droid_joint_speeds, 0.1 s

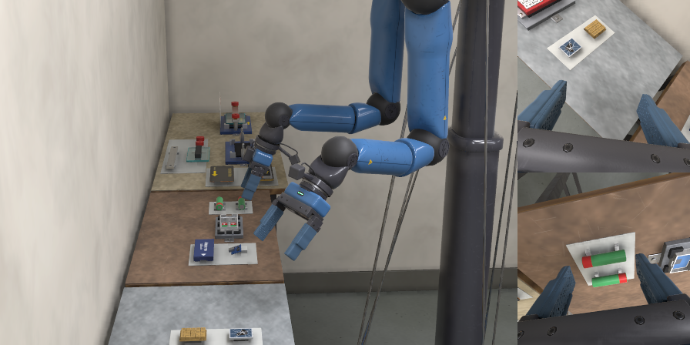R joints -19 -7 104 -8 -76 20, 464 -111 53, 39 0 -92, 1 100 0, 81. L joints 42 -12 117 10 -62 172, 419 474 136, 60 33 -72, 56 -83 8, 94. Torso joints 802. Base. Camera 510 1962 751, -4 -95 -30, -100 4 -1

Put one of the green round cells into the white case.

[0.01, 0.07, -0.26, -0.01, 0.20, 0.02, 0.14, 0.00, 0.00, 0.00, 0.00, 0.00, 0.00, 0.00, 0.000, 0.000, 0.000, 0.00]
